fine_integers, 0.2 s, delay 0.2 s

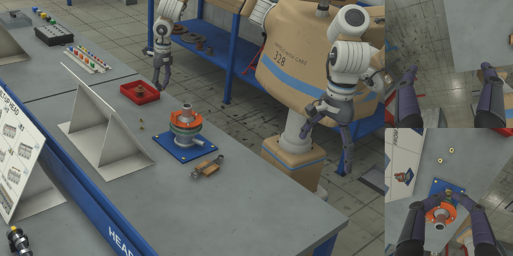R 414 -337 197, 0 0 -100, -88 -48 0, 8, tips 0 -13 146, 0 11 147. L 372 426 383, 0 0 -100, 0 -100 0, 126, tips 0 75 146, 0 -74 147. Base. Camera 1100 991 961, -45 -72 -53, -86 50 6
41375,-33678,19685,26970,-16077,37,779,0,-1290,14587,0,1150,14663,37177,42646,38259,-31408,-1,36,12610,0,7453,14603,0,-7406,14655,0,0,0

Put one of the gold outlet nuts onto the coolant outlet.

39993,-23627,19678,26262,-17134,-37,0,0,-245,14218,0,-270,13973,37207,42735,38191,-31413,0,35,12610,0,7453,14603,0,-7406,14655,-7,9,0
